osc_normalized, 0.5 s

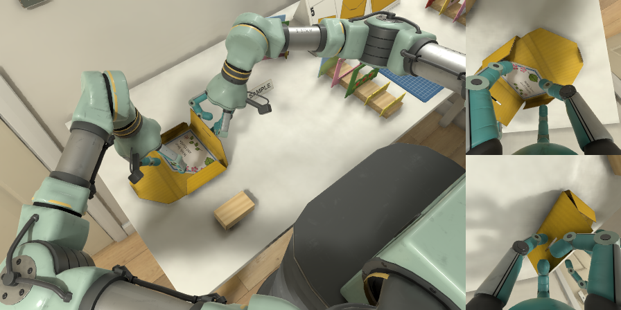R 532 46 854, 0 43 -90, 0 90 43, 10, tips 0 0 147, 17 10 108, -17 10 108. L 533 196 865, 0 -17 -99, -1 99 -17, 67, tips 0 0 146, 54 -31 146, -54 -31 146. Base. Camera 116 297 1496, 43 -32 -84, -61 -79 -1

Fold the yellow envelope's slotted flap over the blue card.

[0.003, 0.007, 0.006, 0.000, 0.000, 0.000, 0.86, 0.000, 0.000, 0.000, 0.000, 0.000, 0.000, 0.000, 0.000, 0.000, 0.000, 0.000, 0.000, 0.000, 0.000, 0.000, -0.17, 0.000, 0.000, 0.000, 0.054, -0.035, 0.002, -0.062, -0.032, 0.004, 0.000, 0.000, 0.000]
